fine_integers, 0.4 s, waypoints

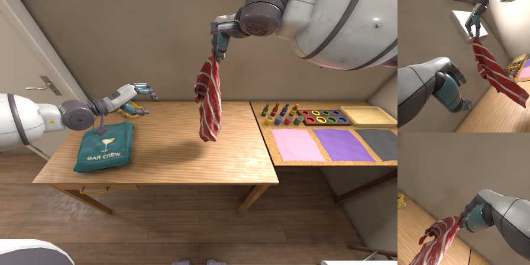R 671 -72 1331, 36 7 -93, 91 21 37, 0, tips 22 53 154, 32 66 156, 6 60 154. L 617 215 1153, 50 -49 -71, -51 50 -70, 50, tips 21 -22 153, 30 -93 155, 6 -93 154. Base. Head 0 49. Camera 107 0 1545, 66 0 -75, 0 -100 0
67073,-7248,133111,17906,22344,4144,0,2189,5313,15359,3192,6632,15591,609,5979,15401,61660,21542,115256,-10332,24525,-10096,5023,2144,-2233,15295,2985,-9305,15482,577,-9287,15419,0,0,0,9,8484

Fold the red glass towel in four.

67068,-7224,133067,17903,22344,4138,0,2528,8502,13879,2819,4197,14523,691,5041,14888,61728,21579,115231,-10360,24507,-10037,5041,2148,-2194,15285,2910,-9318,15469,552,-9372,15393,8,-28,3,9,8478
